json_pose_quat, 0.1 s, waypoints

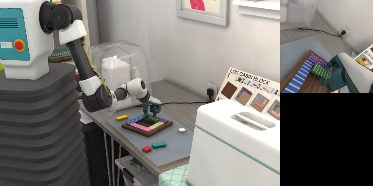R 379 -392 50, 0 0 -100, 89 -45 0, 14, tips 15 27 124, 15 68 125, 7 45 63, -10 43 56, -22 42 51. Base. Camera -1312 -894 841, 89 29 -35, 29 -95 -5
{"arm": {"position": [0.379, -0.392, 0.050], "rotation": [0.000, 0.853, 0.522, 0.003], "gripper": 0.014, "thumb": [0.015, 0.027, 0.124], "index": [0.015, 0.068, 0.125], "middle": [0.007, 0.045, 0.063], "ring": [-0.010, 0.043, 0.056], "little": [-0.022, 0.042, 0.051]}, "base": [0.000, 0.000, 0.000]}

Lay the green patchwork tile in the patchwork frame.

{"arm": {"rotation": [-0.004, 0.853, 0.522, 0.003], "gripper": 0.021, "thumb": [0.015, 0.023, 0.124], "index": [0.015, 0.072, 0.125], "ring": [-0.010, 0.041, 0.056]}, "base": [0.000, 0.000, 0.001]}
